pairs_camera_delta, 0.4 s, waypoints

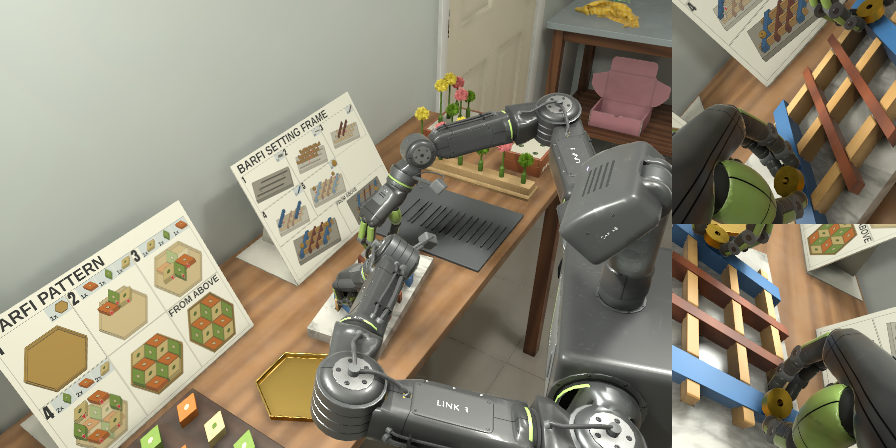R 102 46 1387, 8 80 60, -88 34 -34, 20, tips 15 30 124, 24 65 125, 6 65 124, -9 40 59, -21 40 53. L 54 166 1230, 6 81 58, 64 42 -64, 19, tips 17 -30 124, 23 -63 125, 6 -64 125, -9 -40 59, -21 -40 54. Base. Camera 932, -7 -80 -59

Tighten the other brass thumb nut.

R: position x=+1 y=-1 z=+0 rotation rx=+2.5 ry=+26.9 rz=+20.3 grip=-15 thumb thumb_x=+3 thumb_y=+14 thumb_z=-4 index index_x=-1 index_y=-9 index_z=-3 middle middle_x=+0 middle_y=-7 middle_z=-3 ring ring_x=-1 ring_y=+2 ring_z=-2 little little_x=+0 little_y=+1 little_z=-1 | L: position x=-1 y=+0 z=-1 rotation rx=+2.6 ry=+27.4 rz=+19.3 grip=-15 thumb thumb_x=-1 thumb_y=-14 thumb_z=-5 index index_x=-1 index_y=+9 index_z=-3 middle middle_x=+0 middle_y=+7 middle_z=-3 ring ring_x=-1 ring_y=-2 ring_z=-2 little little_x=+0 little_y=-1 little_z=-1 | base forward=+0 left=+0 turn_left=+0.0
